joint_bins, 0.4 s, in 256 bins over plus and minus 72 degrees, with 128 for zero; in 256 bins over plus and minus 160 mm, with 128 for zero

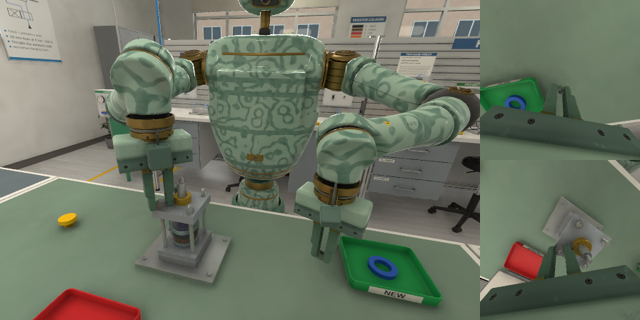R joints 77 14 -56 77 116 -143 -118, 564 -101 139, 0 -1 -100, -70 71 -1, 18. L joints 82 38 -85 94 108 -103 62, 515 191 49, 0 0 -100, -43 -90 0, 12. Torso joints 288. Base. Camera 858 111 351, -91 -21 -37, -24 97 2

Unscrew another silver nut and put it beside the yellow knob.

129 124 129 123 125 129 126 63 119 126 131 123 119 132 123 0 128 128 128 128
